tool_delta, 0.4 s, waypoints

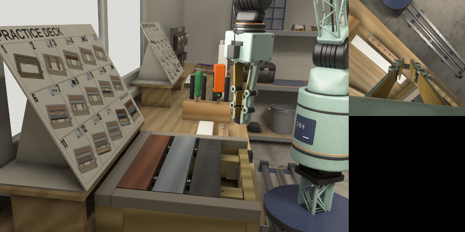R 210 268 958, 0 100 2, 47 1 -88, 23. Base. Camera 388, 1 28 96, 100 -3 0

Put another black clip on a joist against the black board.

R408616493498498537477 B500500500
